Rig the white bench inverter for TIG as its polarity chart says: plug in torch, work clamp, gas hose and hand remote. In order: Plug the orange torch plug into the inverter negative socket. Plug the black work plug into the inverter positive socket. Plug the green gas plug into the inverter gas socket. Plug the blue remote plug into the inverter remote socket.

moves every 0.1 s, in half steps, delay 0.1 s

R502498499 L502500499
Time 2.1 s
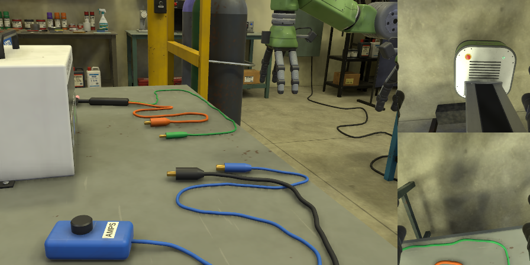C518 R555545497500600500515500401126t518426647i518574647m482574647r482426647e626503515 L605545423500600500485500599126t518574647i518426647m482426647r482574647e677510426

B502500500
L502498501 B508499502
B517497504
B525495505
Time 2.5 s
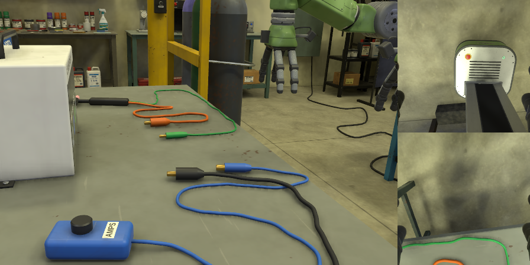C518 R553544496500600500515500401126t518426647i518574647m482574647r482426647e625503515 L604544423500600500485500599126t518574647i518426647m482426647r482574647e675510426

B533494506
B541493508
B547491510
R498502501 B552490511
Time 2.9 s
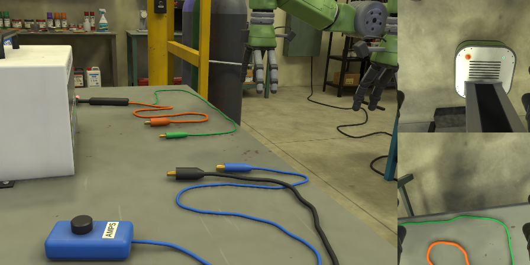C518 R538545494500600500517500402126t518426647i518574647m482574647r482426647e611503514 L590544422500600500483500598126t518574647i518426647m482426647r482574647e663510426

B556490512
B560490512
B561490512
B562490513
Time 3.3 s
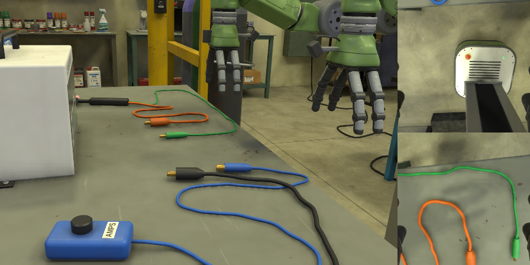C518 R517545491500600500520500402126t518426647i518574647m482574647r482426647e587503512 L571545420500600500480500598126t518574647i518426647m482426647r482574647e642510426

B562490513
L502500499 B560489512
B557490511
B552491511
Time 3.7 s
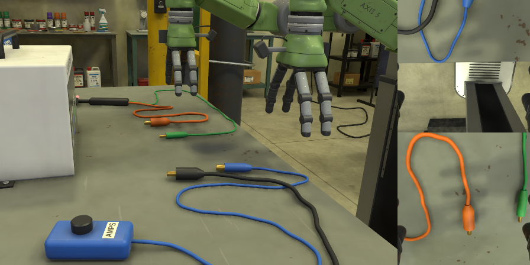C518 R487545484501600500524500403126t518426647i518574647m482574647r482426647e560503509 L544545415500600500476500597126t518574647i518426647m482426647r482574647e618510424

B547492510
B541492509
B534494507
B526495505
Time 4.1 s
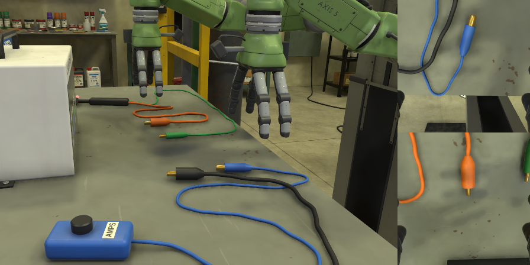C518 R468545479500600500527500404126t518426647i518574647m482574647r482426647e539503506 L526545412500600500473500596126t518574647i518426647m482426647r482574647e600510423

B518497504
B510498502
hold
hold
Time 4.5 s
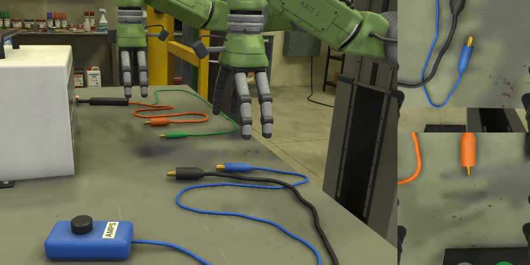C518 R461545477501600500528500404126t518426647i518574647m482574647r482426647e531503504 L520545410500600500472500596126t518574647i518426647m482426647r482574647e592510422

hold
hold
hold
hold
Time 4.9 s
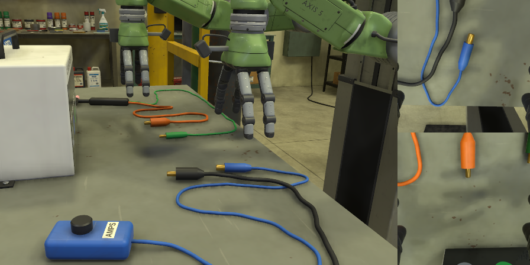C518 R462545477500600500528500404126t518426647i518574647m482574647r482426647e531503504 L521545411500600500472500596126t518574647i518426647m482426647r482574647e592510422

hold
hold
hold
hold
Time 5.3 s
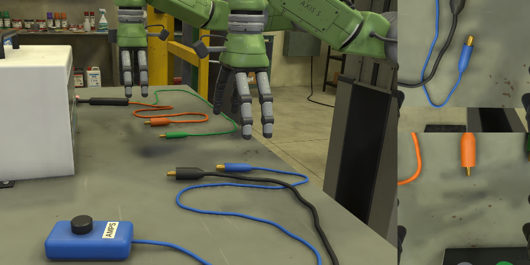C518 R461545477500600500528500404126t518426647i518574647m482574647r482426647e530503504 L520545410500600500472500596126t518574647i518426647m482426647r482574647e592510422

R518502506t500503500i500497500m500497500r500503500 L500500500500476500500t500497500i500504500m500504500r500496500
R537508509499500502500t500509500i500491500m500491500r500509500 L495502497500452500500t500491500i500509500m500509500r500491500
R562516515499500504500t500512500i500488500m500488500r500512500e559536522 L493502496500436500500t500488500i500512500m500512500r500488500e494502500
R577518519500500506500t500510500i500489500m500489500r500511500 L493502496500430500500t500489500i500511500m500511500r500489500
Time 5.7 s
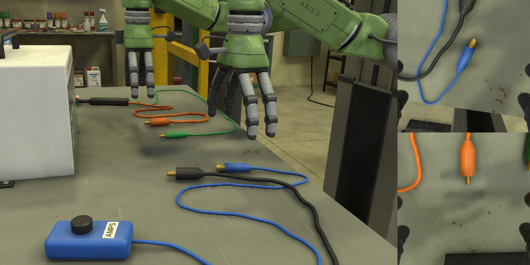C518 R466546478499600499528500404119t518432647i518568647m482568647r482432647e534505505 L520545410500600500452500588119t518568647i518432647m482432647r482568647e591510422

R578518521499500504500t500508500i500489500m500489500r500511500 L490502494501422498500t500492500i500511500m500511500r500489500
R567514518499500502500t500506500i500489500m500489500r500511500e562530525 L486504493502416499500t500494500i500511500m500511500r500489500e485496498
R549512512499500502500t500505500i500489500m500489500r500511500 L483506492500410500500t500495500i500511500m500511500r500489500
R533508508t500506500i500489500m500489500r500511500 L479506491500408500500t500495500i500511500m500511500r500489500
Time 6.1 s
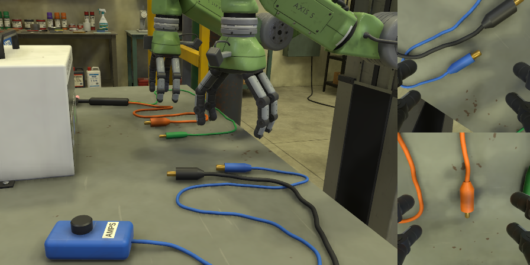C518 R481550482495600498528500404095t518443647i518554647m482554647r482446647e549512511 L517546409501600501412500548095t518557647i518446647m482446647r482554647e588510421

R518504504t500507500i500489500m500489500r500511500 L479508489502406499500t500493500i500511500m500511500r500489500
Rt500508500i500489500m500489500r500511500 L479508489502404501500t500492500i500511500m500511500r500489500
Rt500508500i500496500m500496500r500504500 L481506490501402502500t500491500i500505500m500505500r500495500
Rt500509500i500495500m500495500r500505500 L481506492501402502500t500491500i500505500m500505500r500495500
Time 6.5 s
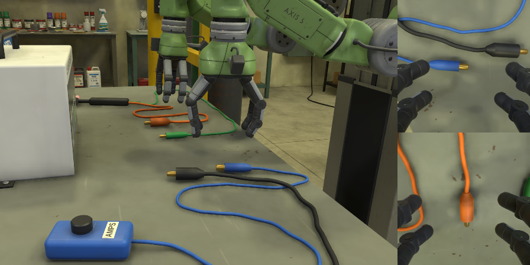C518 R484550482495600498528500404074t518451647i518541647m482541647r482459647e553514513 L512548407500600503402500482074t518549647i518459647m482459647r482541647e583513420

Rt500509500 L483506492502404501500t500491500
Rt500500499i500494499m500494499r500506499 L486504493502406501500t500501499i500506499m500506499r500494499
Rt500510498i500480496m500480496r500520496 L488504493501408502500t500490498i500520496m500520496r500480496
Rt500502500i500497500m500497500r500503500 L488504495500414500500t500498500i500503500m500503500r500497500e493504498
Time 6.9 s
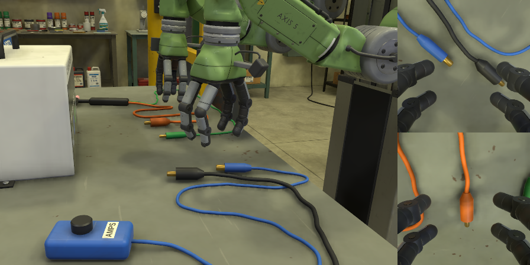C518 R484550482495600498528500404062t518458647i518536647m482536647r482464647e553514513 L509549405497600503435500424062t518542647i518464646m482464646r482536646e580516419

Ri500505501m500505501r500495501 L491504496501420502500i500495501m500495501r500505501e496498499
Rt500498501 L491502496501426502500t500502501e498498501
L493502498501434502500e498500501
L495500497501446502500
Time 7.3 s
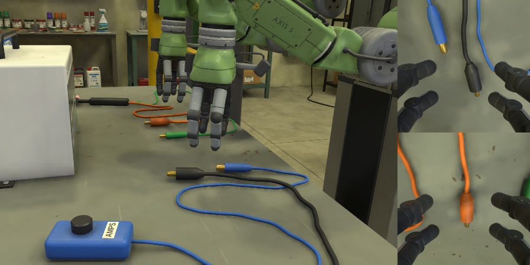C518 R484550482495600498528500404059t518462647i518537647m482537647r482463647e553514513 L506550404495600501485500401059t518538647i518463647m482463647r482537647e579516419

L497502497498468501500e496498501
L498502499
hold
hold
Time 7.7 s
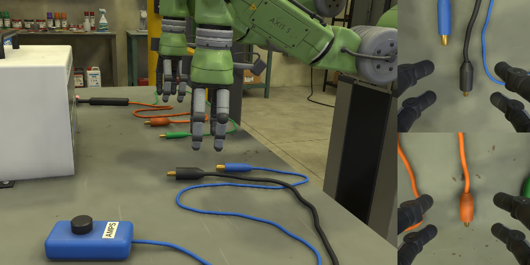C518 R484550482495600498528500404060t518462647i518538647m482538647r482462647e553514513 L505551403495600499505500400060t518538647i518462647m482462647r482538647e578516419

L502498499
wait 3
L502498501
hold
hold
L502498501
hold
hold
R495524497t500506500i500494500m500494500r500506500 Lt500495500i500505500m500505500r500495500
R486546495t500511500i500489500m500489500r500511500
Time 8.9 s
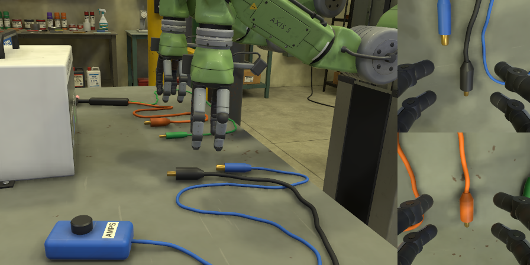C518 R484550482495600498528500404060t518462647i518538647m482538647r482462647e553514513 L505550403495600499505500400060t518538647i518462647m482462647r482538647e578516419

R486558495t500512500i500488500m500488500r500512500 Lt500495500i500505500m500505500r500495500
R489556497t500507499i500489498m500489498r500511498 Lt500499500i500501500m500501500r500499500
R496548499t500502500i500498500m500498500r500502500 Lt500492499i500512498m500512498r500488498
R500532500t500505499i500494499m500494499r500506499 Lt500497500i500503500m500503500r500497500
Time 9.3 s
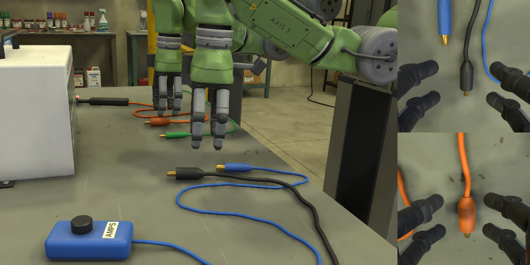C518 R481561481495600499528500404038t518473647i518527647m482527647r482473647e552520512 L505550403495600499505500400051t518533647i518467647m482467647r482533647e578516419

R502514501t500513496i500483495m500483495r500517495 Lt500493499i500510498m500510498r500490498
R502504499t500503499i500495499m500495499r500505499 Lt500501501i500497501m500497501r500503501
Rt500497501i500504501m500504501r500496501 Lt500502500
Rm500510503r500490503
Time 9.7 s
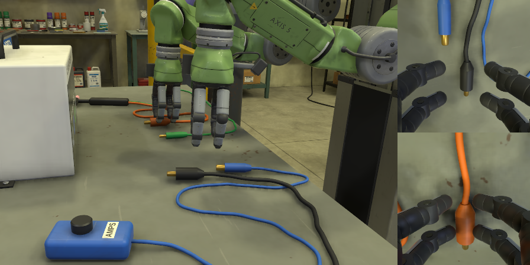C518 R481566481495600499528500404017t518482644i518515644m482515644r482485644e552522512 L505550403495600499505500400037t518528646i518474646m482474646r482526646e579516419

Rr500492502
Rr500497501 Li500499500m500499500r500501500
R502496501500502500500t500499500r500499500
R501492504500506500500
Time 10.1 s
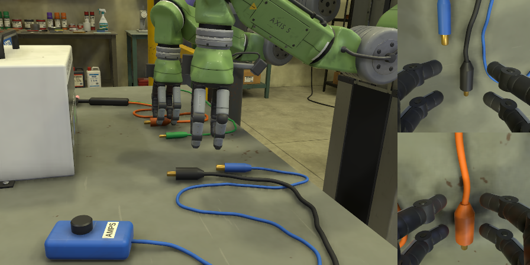C518 R481566481495600498528500404033t518476646i518524646m482524647r482475647e552522512 L505550403495600499505500400045t518531647i518470647m482470647r482530647e578516419

R500490506500508500500
R499496504
R501504502
R500506500
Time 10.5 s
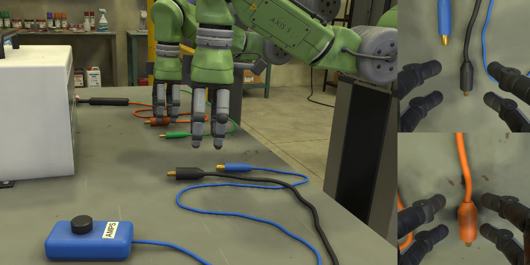C518 R480565482495600499524500403034t518475646i518525646m482525647r482475647e552522512 L505550403495600499505500400045t518531646i518470647m482470647r482530647e578516419

hold
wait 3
R502500501
R504498501
hold
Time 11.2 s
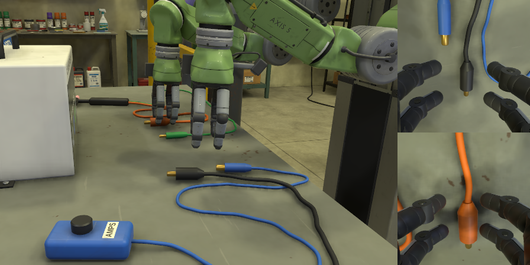C518 R480566482495600499524500403034t518475646i518525646m482525647r482475647e552522512 L505550403495600499505500400045t518531646i518470647m482470647r482530647e578516419

R502498501
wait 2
Rt500502500i500497500m500497500r500503500
Rt500505500i500495500m500495500r500505500
Rm500495500
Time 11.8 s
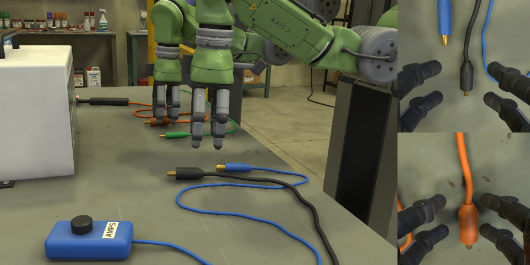C518 R480566482495600499524500403032t518476646i518524646m482524647r482476647e552522512 L505550403495600499505500400045t518531646i518470647m482470647r482530647e578516419

Rt500505500i500495500m500495500r500505500
Rt500505500i500495500m500495500r500505500
Ri500495500m500499500r500505500
Rt500505500i500495500m500501500r500505500
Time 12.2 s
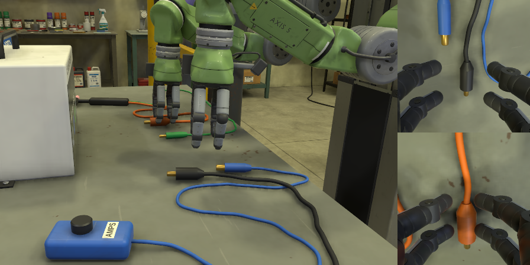C518 R480565482495600499524500403019t518482646i518518647m482518647r482482647e552522512 L505550403495600499505500400045t518531646i518470647m482470647r482530647e578516419

Rt500504500i500495500r500505500
Rt500504500i500495500r500505500
Rt500504500i500495500r500505500
Rt500504500i500495500r500505500
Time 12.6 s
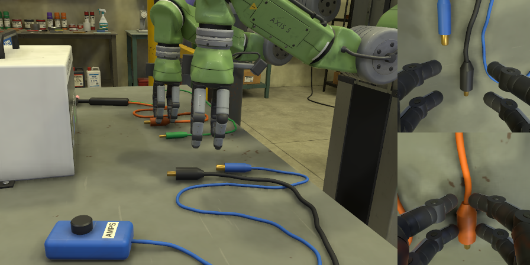C518 R480565482495600499524500403010t518487646i518513647m482520647r482487647e552522512 L505550403495600499505500400045t518531646i518470647m482470647r482530647e578516419

Rt500504500i500495500r500500499
Rt500504500i500494499r500499499
Rt500504500i500494499
Rt500504500i500494500
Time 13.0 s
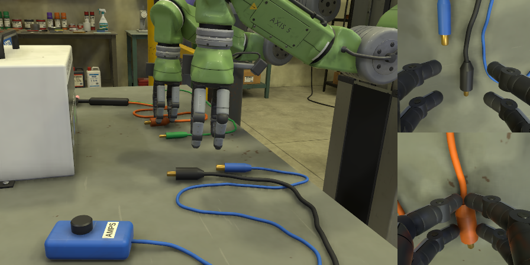C518 R481565482495600499524500403000t518492646i518508647m482521647r482487646e552522512 L505550403495600499505500400045t518531646i518470647m482470647r482530647e578516419

Rt500505500i500499500
Rt500506499i500499499
Rt500507499
Rt500507496i500488495m500491497r500507497
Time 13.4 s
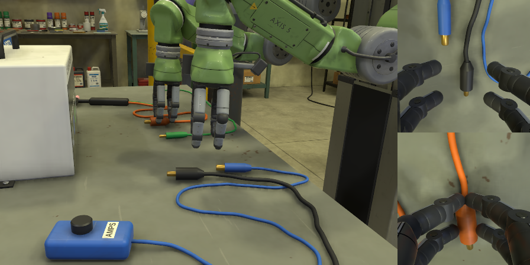C518 R481565482495600499524500403000t518495648i518509648m482521647r482487646e552522512 L505550403495600499505500400045t518531646i518470647m482470647r482530647e578516419

Rt500507496i500485494m500489497r500509497
R500496500
R493482498i500486495
R481464497
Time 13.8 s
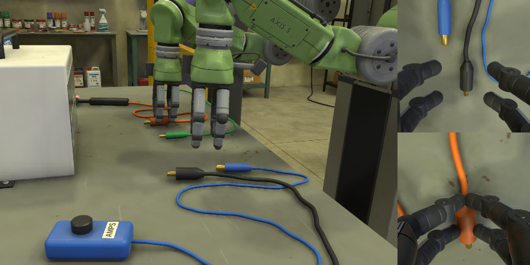C518 R480565482495600499524500403000t518496646i518506647m482516646r482490646e552522512 L505550403495600499505500400045t518531646i518470647m482470647r482530647e578516419

R461444492
R441436487500498500500t500507497i500487494m500497499r500503499
R423448483t500509496i500485493m500497498r500504498
R412470482501496502500m500495498r500505498
